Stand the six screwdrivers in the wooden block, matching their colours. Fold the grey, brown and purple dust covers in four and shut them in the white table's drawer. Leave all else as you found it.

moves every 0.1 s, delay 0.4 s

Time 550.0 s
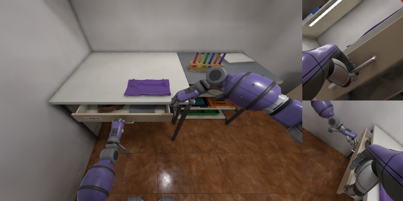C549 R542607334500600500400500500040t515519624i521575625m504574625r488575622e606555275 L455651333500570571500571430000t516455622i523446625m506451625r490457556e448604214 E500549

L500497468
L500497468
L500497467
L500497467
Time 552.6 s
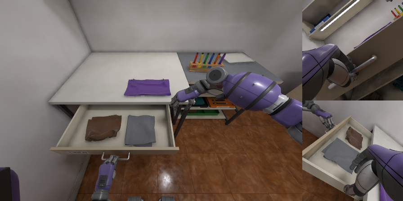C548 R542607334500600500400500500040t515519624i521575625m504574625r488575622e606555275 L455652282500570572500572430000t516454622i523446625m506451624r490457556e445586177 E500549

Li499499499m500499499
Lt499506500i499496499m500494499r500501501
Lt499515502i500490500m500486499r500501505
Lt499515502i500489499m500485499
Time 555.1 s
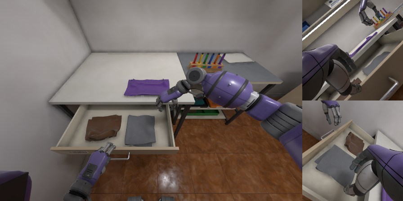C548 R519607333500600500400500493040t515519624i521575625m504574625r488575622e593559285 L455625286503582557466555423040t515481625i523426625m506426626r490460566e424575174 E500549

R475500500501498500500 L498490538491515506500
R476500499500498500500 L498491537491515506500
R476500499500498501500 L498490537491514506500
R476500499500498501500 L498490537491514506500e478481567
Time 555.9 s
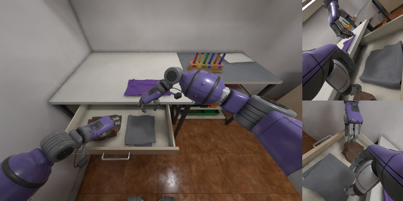C548 R498607332500600500401500487040t515519624i521575625m504574625r488575622e578560293 L453616314501594535426524438040t515481625i523426625m506426626r490460566e390572227 E500549

R476500499501498500500 L498488547491515502500
R476500499501498500500 L499488545492515502500
R479500499500498500500 L499490540493513502500
R482500499e485497504 L499492535493511502500
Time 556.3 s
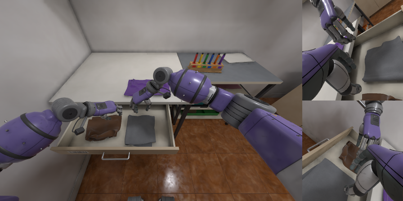C548 R487607332500600499401500484040t515519624i521575625m504574625r488575622e568560297 L452612331500598521412510454040t515481625i523426625m506426626r490460566e393570252 E500549

R486500499500499501500e489497503 L499494526495508502500
R490500499500499501500 L499496518497505502500
R495500499 L499498509499502501500
L499500503
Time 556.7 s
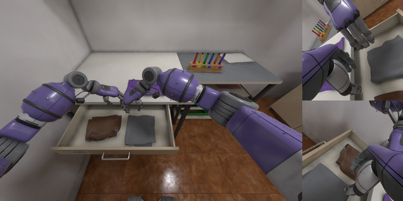C548 R477607331501600500402501481040t515519624i521575625m504574625r488575622e560560299 L452608349500600509404503473040t515481625i523426625m506426626r490460566e406568275 E500549

L499500500500500500500
hold
hold
B501500499
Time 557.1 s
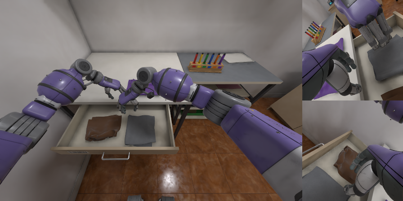C548 R473607331500600500402500480040t515519624i521575625m504574625r488575622e558559299 L451607356499600504402500480040t515481625i523426625m506426626r490460566e411565281 E500549

B508500495
B521499487
L500502503 B536498477
B549497470
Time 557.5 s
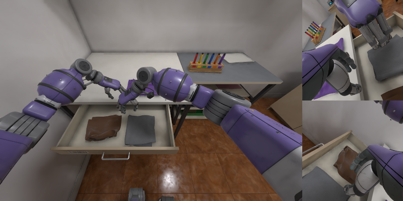C548 R473607331500600500402500480040t515519624i521575625m504574625r488575622e558559299 L451607356499600504402500480040t515481625i523426625m506426626r490460566e411565282 E500549

B556496465
B558496464
B555496465
B548497469
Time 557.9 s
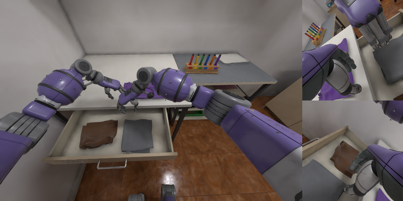C548 R473607331500600500402500480040t515519624i521575625m504574625r488575622e558559299 L451607356500600504402500480040t515481625i523426625m506426626r490460566e411565282 E500549

B537497476
B524498485
B509500494
hold
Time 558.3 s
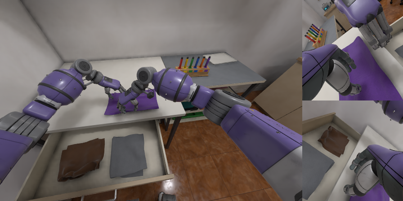C549 R473607331500600500402500480040t515519624i521575625m504574625r488575622e558559298 L451607356499600504402500480040t515481625i523426625m506426626r490460566e411565281 E500549

hold
hold
hold
hold
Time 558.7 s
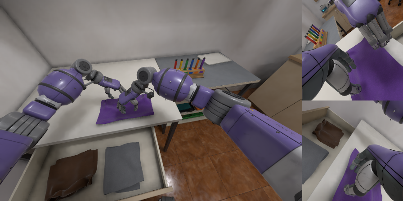C548 R473607331500600500402500480040t515519624i521575625m504574625r488575622e558559299 L451607356499600504402500480040t515481625i523426625m506426626r490460566e411565281 E500549

hold
hold
R496505503t500498500i500501500m500502500r500502500 L504505506t500502500i500498500m500498500
R492511507 L507510513
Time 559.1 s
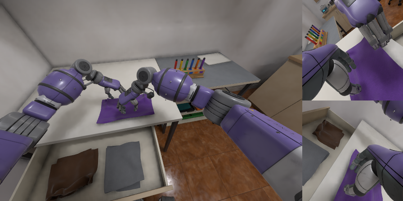C548 R473607331500600500402500480040t515519624i521575625m504574625r488575622e558559299 L451607356499600504402500480040t515481625i523426625m506426626r490460566e411565281 E500549

R488516510 L511514519
R486518512 L513516523
R486521511 L513520522500501500500
R489522509 L511521519
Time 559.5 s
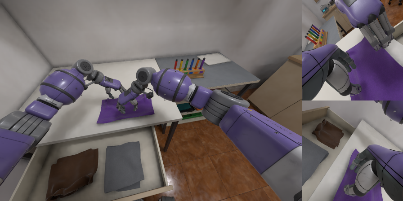C548 R471609332500600500402500480042t515518624i521575625m504576625r488576622e555560299 L453609358499600504402500480043t515482625i523424625m506424626r490460566e414565284 E500549

R493522505 L507522513
R496520502 L504522507
R498514501 L501518502
R499510501e498499499 L500512500
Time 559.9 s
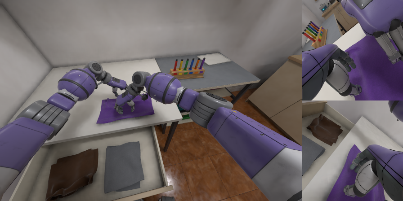C548 R466618337500600499402500480043t515518624i521576625m504576625r488577622e544562298 L458617367500600503402501481044t515482625i523424625m506424626r490460566e427563292 E500549

R500506500 L500506500
hold
hold
hold
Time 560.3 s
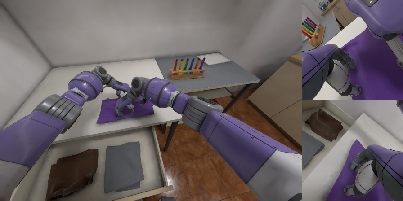C548 R465625338500600500402500480043t515518624i521576625m504576625r488577622e540563297 L459625369500600504402501481044t515482625i523424625m506424626r490460566e433562295 E500549

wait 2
L500501500
R500502500 L500503500
R500504500 L500504500
R500504500 L500504500
R500505500 L500504500
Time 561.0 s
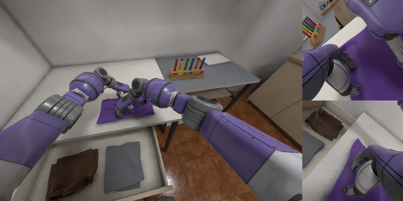C548 R465626338500600500402500480043t515518624i521576625m504576625r488577622e541563297 L459625369500600504402500481044t515482625i523424625m506424626r490460566e433562295 E500549

Ri500501500
Lm500499500
R501504500i500501501m499502501 L499505500
Rt500505500i500496500m500496500r500495500 Lt500494500i500504500m500505500
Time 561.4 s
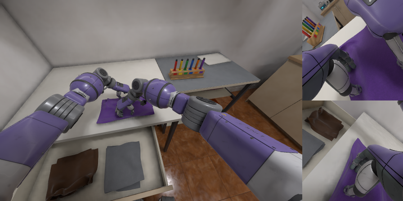C548 R465626338500600500402500480044t515517624i521576625m504576625r488577622e540564297 L459626370500600504402501481044t515483624i523424625m506424625r490460566e434562296 E500549

Lt500495500m500505500
Rt500505500i500495500m500495500r500495500 L500504500t500495500i500504500m500505500
Rt500504500i500496500m500496500r500494500 Lt500495500i500504500m500505500
Rt500504500i500496500m500496500r500494500 Lt500495500i500504500m500505500
Rt500505500i500495500m500496500r500494500 Lt500495500i500504500m500505500
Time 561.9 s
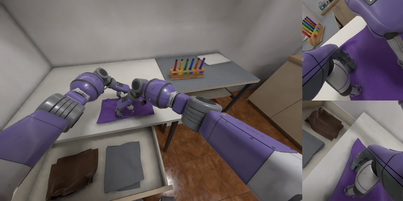C548 R464626338500600500402500480040t515519624i521573625m504573625r488573622e540564297 L459626370500600504402500481039t515481625i523426625m506427625r490460566e434562296 E500549

Rm500496500r500494500 Lt500494500i500504500m500505500
R500503500t500505500i500496500m500496500r500494500 L499505499i500504500m500505500
Rt500505500i500495500m500496500r500494500 Lt500494500i500504500m500505500
R501504500t501506500i500495500m500496500r500494500 Lt500493499i500505500m500505500
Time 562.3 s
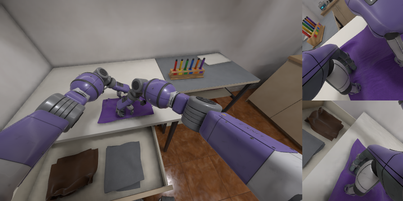C548 R464626338500600500402500480033t515521624i521568625m504568625r488566622e540564297 L459626370500600504402500481031t515478625i524430625m506433625r490460566e434561296 E500549

Rt501506500i500495500m500496500r500494500 L500505499t500493499i500505500m500505500
Rt501506500i500495500m500496500r500494500 Lt500493500i500505500m500505500
Rt500506500i500495500m500496500r500494499 Lt500495500i500505500m500505500
Rt500506500i500494500m500496501r500494499 Lt500495500i500506500m500505500
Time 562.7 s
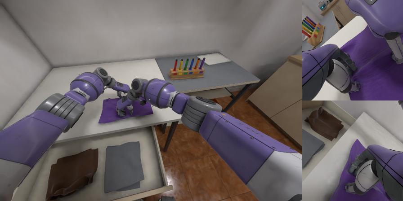C548 R464626338500600500402500480024t514525625i521564625m504564625r488559622e540564297 L459626370500600504402500481022t515474625i524434625m506438625r490460566e434561296 E500549

Rt500507500i500494500m500496501r500494499 Lt500494500i500506500m500506500
Rt501507500i500494500m500495500r500495500 Lt500494500i500507500m500506500
Rt501508500i500494500m500494500 L499505499t499493499i500507499m500506499
Rt501503499i500493499m500495500 Lt499492499i500508499m500506499
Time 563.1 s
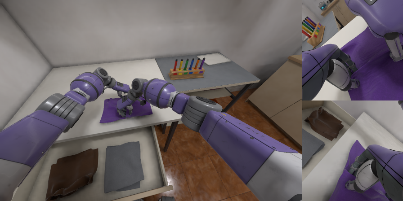C548 R465626338500600500402500480014t514530625i521558626m504558625r488552622e540563297 L459626370500600504402501480012t515468625i524439626m506444626r490460566e434561296 E500549

R500504500i500493498m500495500 Lt499495499i499508499
Rm500494499 Lt500497499i499507499
Rt502525492i499488495m500496497r500498499 L499505499t500494499m500502499
Rt505542482i498481490m501492494 Lt501477492i497511496m498510495r500500499
